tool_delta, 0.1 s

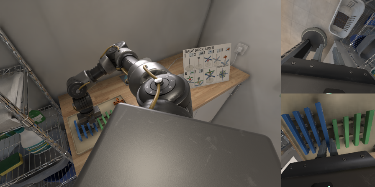R -269 668 395, 0 100 0, 84 0 54, 11. L -361 602 -174, 0 100 0, -70 0 72, 32. Head -74 46. Camera 1626, 0 72 70, 100 0 0

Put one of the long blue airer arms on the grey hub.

R501508472500500500489 L500500500 E500500
